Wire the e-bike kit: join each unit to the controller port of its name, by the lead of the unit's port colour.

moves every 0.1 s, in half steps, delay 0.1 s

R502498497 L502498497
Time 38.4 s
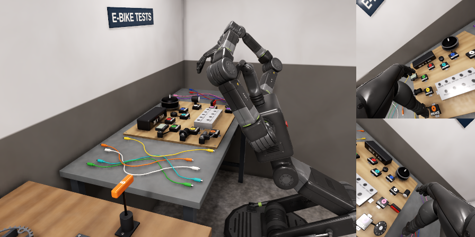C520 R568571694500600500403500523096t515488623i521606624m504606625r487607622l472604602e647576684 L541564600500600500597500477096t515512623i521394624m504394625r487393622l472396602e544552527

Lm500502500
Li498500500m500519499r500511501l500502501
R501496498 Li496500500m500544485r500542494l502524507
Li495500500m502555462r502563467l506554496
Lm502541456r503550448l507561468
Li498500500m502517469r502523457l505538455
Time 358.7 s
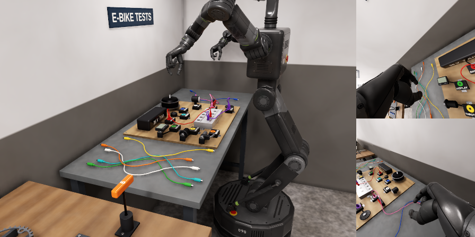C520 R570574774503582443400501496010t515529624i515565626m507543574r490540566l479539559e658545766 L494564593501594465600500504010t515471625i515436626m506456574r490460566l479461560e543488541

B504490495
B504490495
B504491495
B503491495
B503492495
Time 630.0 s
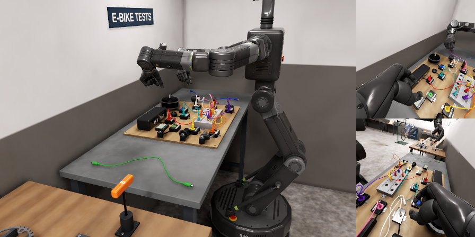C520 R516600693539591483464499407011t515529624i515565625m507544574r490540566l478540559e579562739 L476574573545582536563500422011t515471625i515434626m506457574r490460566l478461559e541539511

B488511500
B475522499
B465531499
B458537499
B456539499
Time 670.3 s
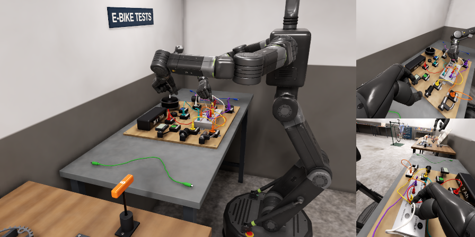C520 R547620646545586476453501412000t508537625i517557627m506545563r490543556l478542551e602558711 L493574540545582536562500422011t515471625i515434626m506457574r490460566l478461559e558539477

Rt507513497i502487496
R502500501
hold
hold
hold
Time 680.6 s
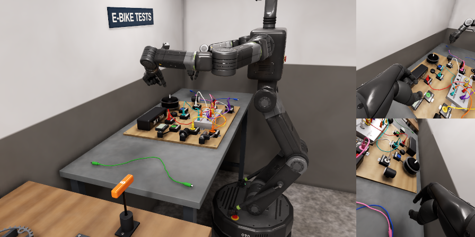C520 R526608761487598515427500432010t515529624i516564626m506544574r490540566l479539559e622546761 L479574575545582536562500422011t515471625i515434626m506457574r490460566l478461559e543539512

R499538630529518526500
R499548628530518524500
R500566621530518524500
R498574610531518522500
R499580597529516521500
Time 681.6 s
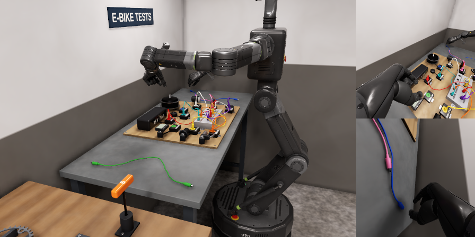C520 R524633806469577555413500451010t515529624i516564626m506544574r490540566l479539559e619564756 L479574575545582536562500422011t515471625i515434626m506457574r490460566l478461559e543539512

hold
hold
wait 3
R499496497
hold
hold
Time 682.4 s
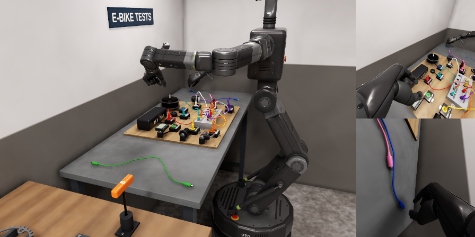C520 R524634806468577556413500451010t515529624i516564626m506544574r490540566l479539559e619564756 L479574575545582536562500422011t515471625i515434626m506457574r490460566l478461559e543539512

hold
R505518496511500509500
R505536492524502518500
R508552488531502522500
R510546492531504522500
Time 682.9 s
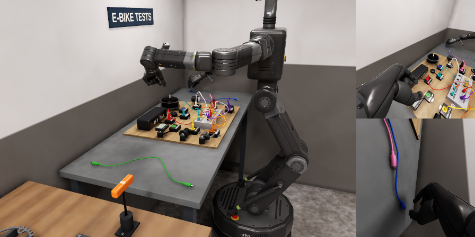C520 R524639805462566565413498451010t515529624i516564626m506544574r490540566l479539559e623572753 L479574575545582536562500422011t515471625i515434626m506457574r490460566l478461559e543539512

R513538499522504514500
R509524501
R502510501
hold
hold
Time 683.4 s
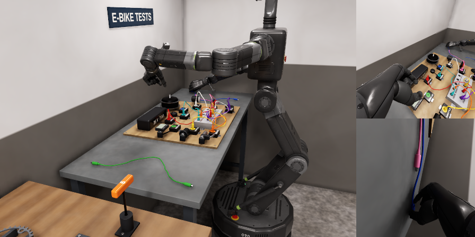C520 R525644805460557571412497452011t514529624i516564626m506544574r490540566l479539559e624583747 L479574575545582536562500422011t515471625i515434626m506457574r490460566l478461559e543539512

Ri499501500
hold
R502498501t501505500i500495500
hold
Ri501494500
Rt501504500i501494500
Rt501504500i501494500
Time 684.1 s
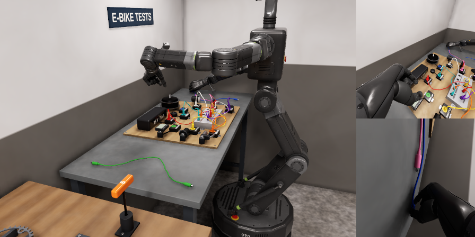C520 R525644805460557571412497452004t514533624i516559626m506544574r490540566l479539559e624583747 L479574575545582536562500422011t515471625i515434626m506457574r490460566l478461559e543539512

Rt501500500i501497499
Rt501511496i502487495m500500498r500500498l500501499
Rt503522491i504477489m500500497r500500497l500500498
Rt502519493i503482492m500500497r500500497l501500497
Rt502514495i503485494m500500497r500500497l501500497
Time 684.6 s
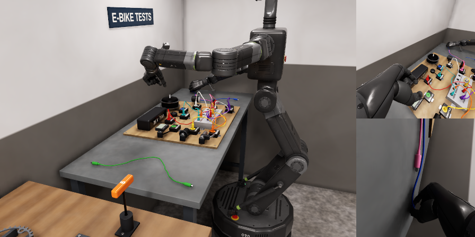C520 R525644805460557571412497452000t515535624i516556625m506544572r490540564l479539557e624583747 L479574575545582536562500422011t515471625i515434626m506457574r490460566l478461559e543539512

Rt502517494i503482493m500500497r500500497
Rt502514495i503485494m500500497r500500497l500500498
Rt502517494i502482492m500500497r500500497l500500498
Rt503520492i503479490m500500497l500500498
Rt503523491i504477489m500500497r500501497l500501498
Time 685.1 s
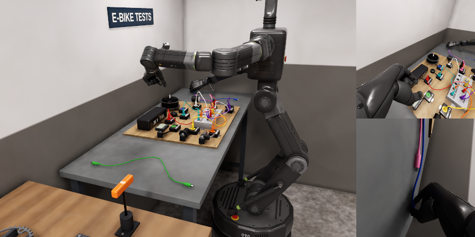C520 R525644805460557571412497452001t515535624i516556625m506544567r491540559l479539554e624583747 L479574575545582536562500422011t515471625i515434626m506457574r490460566l478461559e543539512

Rt503520492i504480491m500500497l500501498
Rt503517494i503483493m500500497
Rt503515495i503485494m500500497r499501498l500501499
Rt502513496i502487495m500501498
R500498500t502514495i502486494r499501499l500501499
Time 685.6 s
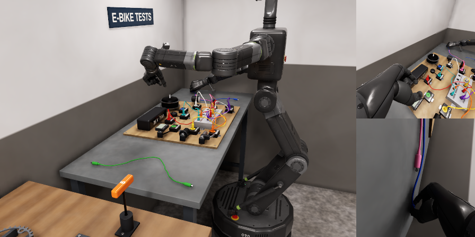C520 R525644805460557571412497452001t515534624i516556625m506545563r490541556l478541551e624583747 L479574575545582536562500422011t515471625i515434626m506457574r490460566l478461559e543539512

Rt502518494i503483493r500502499
Rt502513496i502487495
Rt502510497i502490497
Rt501503499i501497499r500499500
Rt500499500i500501500
Rt500499500
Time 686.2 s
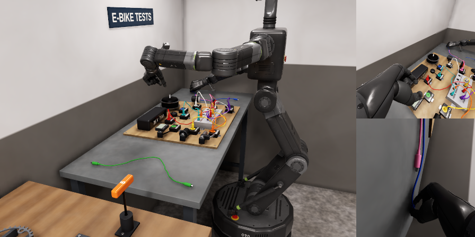C520 R525644805460557571412497452004t515533624i516557625m506545563r490542556l478541551e624582747 L479574575545582536562500422011t515471625i515434626m506457574r490460566l478461559e543539512

Rt500499500i499502500
Rt500498500i499502500
Rt500498500i500502500
Rt500498500
hold
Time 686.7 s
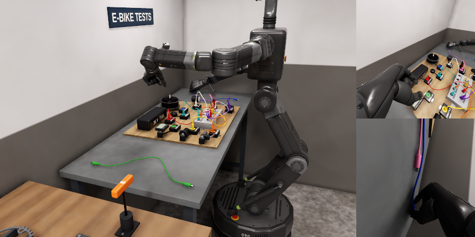C520 R525644805460557571412497452007t515531624i516560625m506545563r490542556l478541551e624583747 L479574575545582536562500422011t515471625i515434626m506457574r490460566l478461559e543539512

hold
Rt500501500
R503500499
hold
Rt500501500
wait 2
Rt500504500i500495500m500498512r500498510l501498509
hold
R502500501t501504501i501494500
Rt501504499i501493498
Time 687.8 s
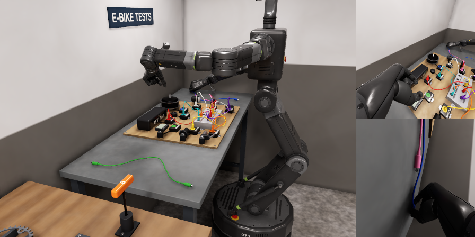C520 R525644805460557571412497452003t514533624i516559626m506543573r490540565l479539559e624583747 L479574575545582536562500422011t515471625i515434626m506457574r490460566l478461559e543539512

Rt502516495i503482493m500501498r500501498l500500499
Rt504526488i506473486m500500497r500500497l500500497
Rt504530486i506470484m500500497r500500497
Rt504530486i506469484m500500497r500500497l501500497
Rm500500497r500500497
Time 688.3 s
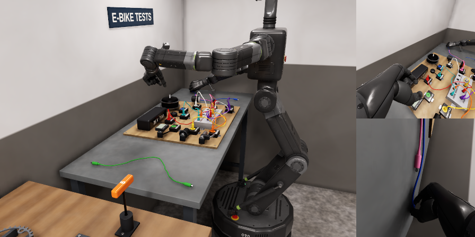C520 R525644805460557571412497452000t514535624i516556625m506543571r490540563l479539557e624583747 L479574574545582536562500422011t515471625i515434626m506457574r490460566l478461559e543539512

Rm500500497r500500497l501501498
Rm500500497r500500497l500500498
hold
Rm500500497r500501498l500500498
hold
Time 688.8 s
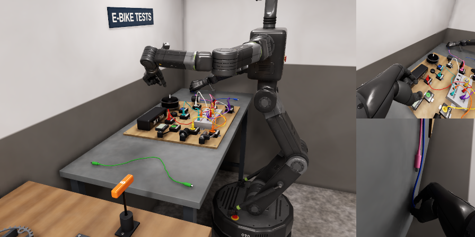C520 R525644805460557571412497452000t514536624i516557626m506544567r490540559l479540554e624583747 L479574574545582536562500422011t515471625i515434626m506457574r490460566l478461559e543539512

Rm500500497r500501498l500501498
hold
hold
R500478500t504526489i505472486m500501498r499502499l500501499
R499456497t504524490i505474488
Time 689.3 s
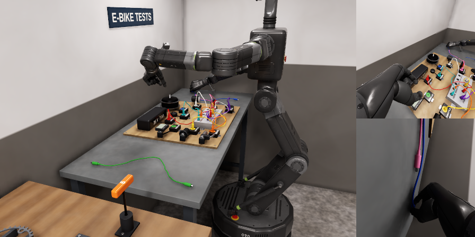C520 R525642805460557571412497452000t514536624i516557626m507545563r490542556l478541551e625582747 L479574575545582536562500422011t515471625i515434626m506457574r490460566l478461559e543539512

R499436490498500499500t503520493i503478491
R501438479t503511496i502486495
R505438474496502500500t502508497i500489496
R505438470496504500500i499490496e502394542
R506436468495506497500t503511497e500396533
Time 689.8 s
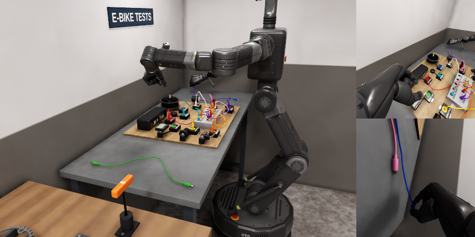C520 R525627800461559571411496454002t515534624i516556626m507545562r490543556l478542551e628560759 L479574575545582536562500422011t515471625i515434626m506457574r490460566l478461559e543539512

R507436464495506497500t503513497i502488496e502410523
R508432462493506496500t502511497i501490496e506422516
R507424452492508495500t502510497i501491497e514426511
R507416438487512494500
R505410418481518493500i502490497
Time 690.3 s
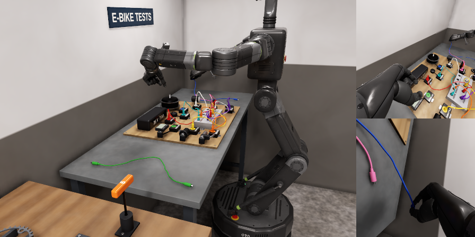C520 R526612790467564569409497460002t515534624i516557626m507545562r490543556l478542551e631541763 L479574575545582536562500422011t515471625i515434626m506457574r490460566l478461559e543539512

R505408403473524490500t501512497i502487496
R505410389467530488500t501513496i502485495
R506420380463534488500t502515495i503484494
R503430373460538488500t502518494i503482493
R497438367458540492500t502519493i503481492
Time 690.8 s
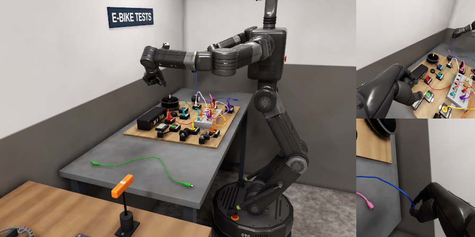C520 R528593763489583555401498484002t515534624i516556626m507545562r490543556l478542551e629529763 L479574575545582536562500422011t515471625i515434626m506457574r490460566l478461559e543539512

R493446367457540496500e437468490
R488456366457540501500e432468487
R485464364457540503500t502517494i503483493e425470483
R483472363456540505500t502515495i503485494
R482480365458540506500t501510497i502490496
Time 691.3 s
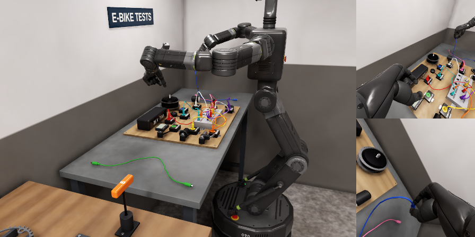C520 R526584729502597524402498518002t515534624i516556626m507545562r490543556l478542551e613523759 L479574574545582536562500422011t515471625i515434626m506457574r490460566l478461559e543539512

R477494366457542511500
R472510370458542513500e414510468
R463530376458542518500t502512497i502488496e411522461
R457548386458542521500t502514496i502486495
R450572401462542523500t501512496i501488496
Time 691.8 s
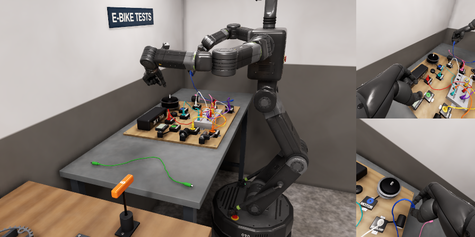C520 R518588697493599490414499550002t515535624i516557626m507545562r490543556l478542551e592527751 L479574574545582536562500422011t515471625i515434626m506457574r490460566l478461559e543539512

R450592415463540524500t502513496i502485495
R456610431468536524500t502515495i503484494e440600449
R466618445473532523500t502517494i503482493e458602454
R477614462480526520500t502518493i503480492e476598460
R487600475485520516500e488588466
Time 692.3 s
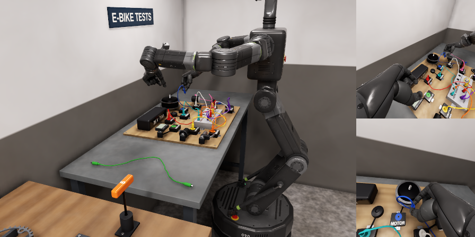C520 R506614680470591472432500573001t515535624i516557626m507545562r490543556l478542551e579550740 L479574574545582536562500422011t515471625i515434626m506457574r490460566l478461559e543539512

R496574488491514513500e496564476
R500546493495510508500t502517494i503482493
R501520498t501511497i502488496
R500506500499502502500t501508498i502491497
hold
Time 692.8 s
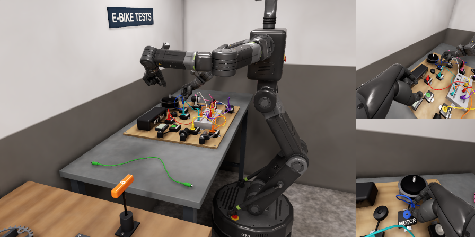C520 R505625677463588470437500578002t515534624i516557626m507545562r490543556l478542551e578559736 L479574574545582536562500422011t515471625i515434626m506457574r490460566l478461559e543539512

hold
Rm500500501
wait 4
R504498505
hold
hold
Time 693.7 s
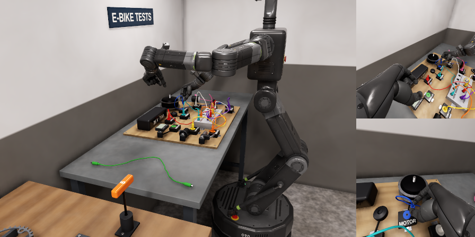C520 R505625678462588470437500578002t515534624i517557626m507545563r490543556l478542551e579559737 L479574574545582536562500422011t515471625i515434626m506457574r490460566l478461559e543539512

hold
R503502492493500507500
R504508486487500516500t502514495i502487495
R505512482481500521500t502515495i502486495
R504512483484500521500t502516495
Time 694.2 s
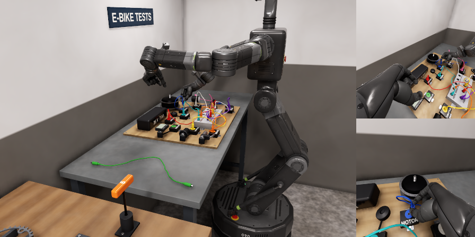C520 R505626676456582464437500578002t515534624i517557626m507545563r490543556l478542551e581563737 L479574574545582536562500422011t515471625i515434626m506457574r490460566l478461559e543539512

R502512489489500514500t502515495i502485494
R502514497e503512495
R502514501e499504497
R502512501
R502508501
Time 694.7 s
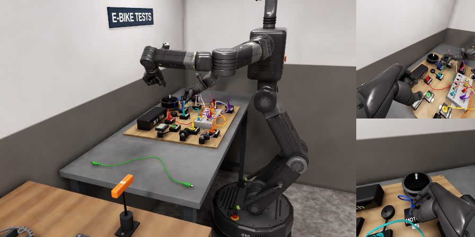C520 R505629674451578461437500578001t515535624i517557626m507545563r490543556l478542551e583567737 L479574574545582536562500422011t515471625i515434626m506457574r490460566l478461559e543539512

R503506502
hold
hold
Rt502518494i502482493
Rt503521492i503479491
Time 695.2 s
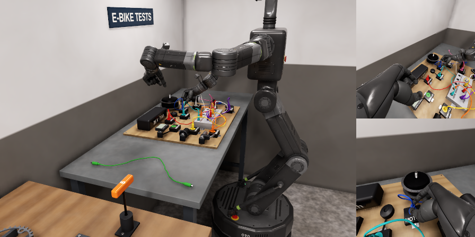C520 R505630674451578460437500578001t515535624i517557626m507545563r490543556l478542551e583567736 L479574574545582536562500422011t515471625i515434626m506457574r490460566l478461559e543539512

Rt503524490i504476489
Rt503527489i505474488
Rt504529487i506471486
Rt503530486i506470484
R503502499
R501506498
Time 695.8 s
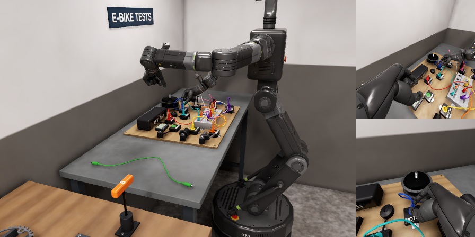C520 R505630674451578461437500578000t516536624i516557626m507545563r490543556l478542551e583568736 L479574574545582536562500422011t515471625i515434626m506457574r490460566l478461559e543539512

R501510498
R504512498
R504514498
R504514498
R504516498
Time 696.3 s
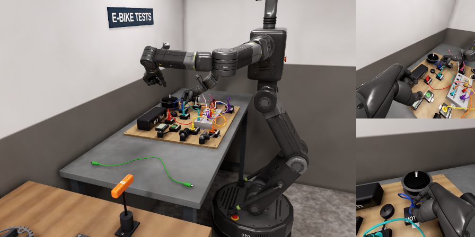C520 R505631674450577461437500578000t516536624i516557626m507545563r490543556l478542551e583569736 L479574574545582536562500422011t515471625i515434626m506457574r490460566l478461559e543539512

R504514498
hold
hold
R503508499t501515495i503484494
R501504498t500501500i500499500
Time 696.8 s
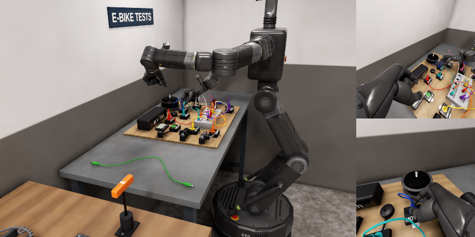C520 R505631674450577461437499578000t517536624i517557626m507545563r490543556l478542551e583569736 L479574574545582536562500422011t515471625i515434626m506457574r490460566l478461559e543539512

R501500498t500499500i499501500
R500496500t499499500i498501500
R500492500t499498499i499501499
R500492500501500498500t500498499i500502499
R499490497508500491500t500496500i500505499m500498503r500500503l500499503e478478490
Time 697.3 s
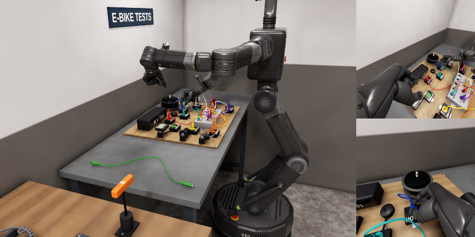C520 R504631673451578461437500578005t516533624i516560626m507545563r490543556l478542551e583569736 L479574574545582536562500422011t515471625i515434626m506457574r490460566l478461559e543539512

R498486496517500480500t499497501i499504500m500498505r500499504
R494480494524500470500t499499501m500499508r500498507l501498506
R495482492528500463500l500499504
R495482492527500465500i500499500m500500504r500500504l500500503
R497484493525500469500m500500502r500500502l500500502
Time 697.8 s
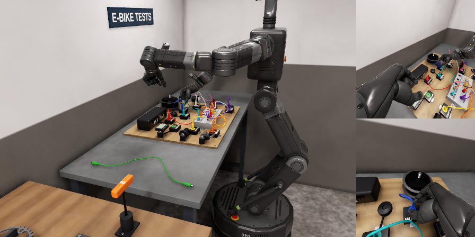C520 R504628672471593476437500578008t515530625i515564626m507543571r490541563l478540557e572560729 L479574574545582536562500422011t515471625i515434626m506457574r490460566l478461559e543539512

R499488497515500481500m500500502r500500502
hold
R505498503501500498500m499501502r500500501l501500501
R503498502
hold
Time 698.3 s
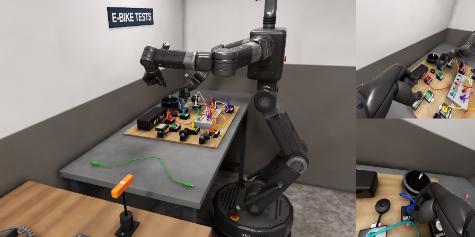C520 R504627672480596483437501578008t515531625i515563626m506544574r490541565l479539559e569558726 L479574575545582536562500422011t515471625i515434626m506457574r490460566l478461559e543539512

Rr500499501
hold
hold
R500498500
hold
R501498498e493494493
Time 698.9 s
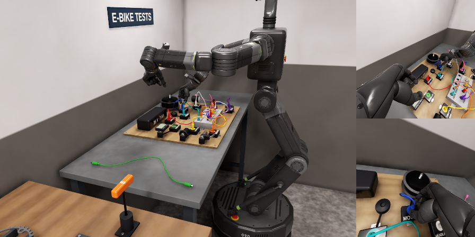C520 R504627672480596483437501578008t515531625i515563626m506544574r490540566l479539559e569558725 L479574574545582536562500422011t515471625i515434626m506457574r490460566l478461559e543539512

R501498498
hold
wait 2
Rt500505500i501495500
R502496504
Rt499505500i500494500
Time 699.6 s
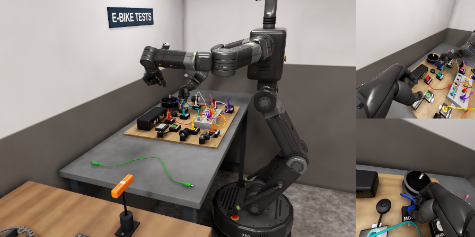C520 R503627672480596483437501578005t515533625i516561626m506544574r490540566l479539559e568557725 L479574574545582536562500422011t515471625i515434626m506457574r490460566l478461559e543539512

Rt500502499i500497499
R504498500t501507498i501493498m500500498r500501498l500500499
Rt500501500i500498500m501500500r500501500l500500501
Rt500505499i500494499m500500499r500500499l501500500
Rt501509497i502490496m500500497r500500497l500500497
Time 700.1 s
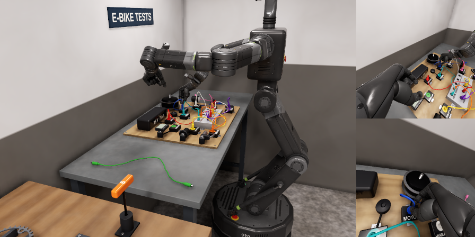C520 R504627672480596483437501578000t515537624i516556625m506544574r490541566l479539559e568557725 L479574574545582536562500422011t515471625i515434626m506457574r490460566l478461559e543539512

Rt501511496i502488495l501500497
Rt501509497i502491497m500500497r500500497
R502498501t501510497i502490496m500500497r500500497l501501498
Rt501511496i502488495m500500497l500500498
Ri501489496m500500497r500500497l500500498
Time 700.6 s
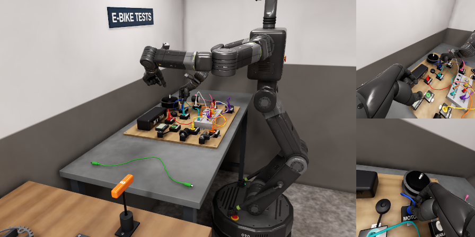C520 R504627672480596483437501578000t516539624i517554625m506544569r490540561l479540555e568557725 L479574574545582536562500422011t515471625i515434626m506457574r490460566l478461559e543539512

Rt500508497i500492497m500500497r500501497l500500498
Rt500504499i500495499m500500497l500501498
R503502502i501496499
R504506500t501504499r500501500
R504510500m500500501r500501501l500500501
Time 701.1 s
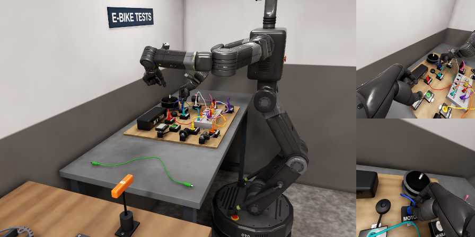C520 R503627672479596483437500578000t515538624i516554625m506544565r490541558l478541553e568557725 L479574574545582536562500422011t515471625i515434626m506457574r490460566l478461559e543539512

R504510500t500504499i500497499m500500502
Rr500500501l500500502
R503504502i500497499
Rm500500501r500500501
Rt500502500
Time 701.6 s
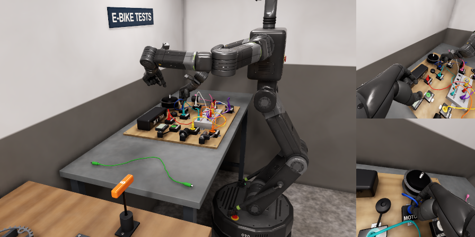C520 R504628672479596483437501578000t516539624i517553625m506544567r490542559l478541554e569558725 L479574574545582536562500422011t515471625i515434626m506457574r490460566l478461559e543539512

Rt500501500i500499500m500500501l501499501
Rm500500502r500499501
Rt499500500i500501500r500499502
Rm500500502l500500501
R502502501m500500502r500500502
R502506501l500500502
R503510502
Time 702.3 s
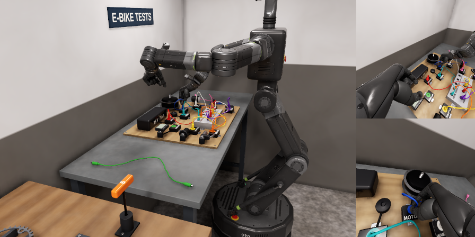C520 R504629672479596483437501578000t516539624i517553625m506544570r490541562l479540556e568558725 L479574574545582536562500422011t515471625i515434626m506457574r490460566l478461559e543539512

R504514500t500499500m500500501r500500501
R506516502
R506520502t500501500
R505516503t499504499i500496499l500500499
R506514502t499505499i500495499m500500498r500500498l500500498
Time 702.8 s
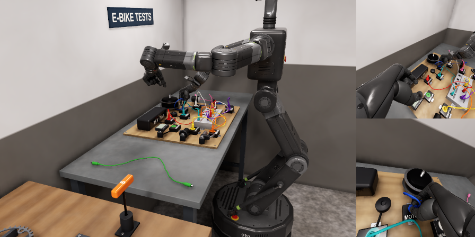C520 R504631672479596483437501578000t516537624i517555625m506544572r490541563l479540558e569560724 L479574574545582536562500422011t515471625i515434626m506457574r490460566l478461559e543539512

R508514503i500496499m500500497
Rt499503499
hold
Ri500498499m500500501
Rt499502500i500498500r499500501l501500501
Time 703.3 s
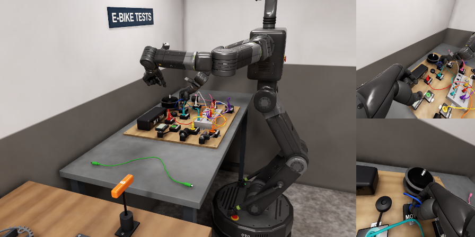C520 R503633671479596483437500578000t516538624i516554625m506544569r490541562l479540556e569561724 L479574574545582536562500422011t515471625i515434626m506457574r490460566l478461559e543539512

Ri500499500m500499502
Rt499501500r500500501
Rt498502499i500498499m500500502r500500501l500500501
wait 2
Rr500500501
R508502503t499501500i500499500m500500501
R508498503t499497500i500503500m500500502r500500501l500500501
R507498504t498493500i499507500r500500502
R507498504t499493500i499508500m500500502l500500502
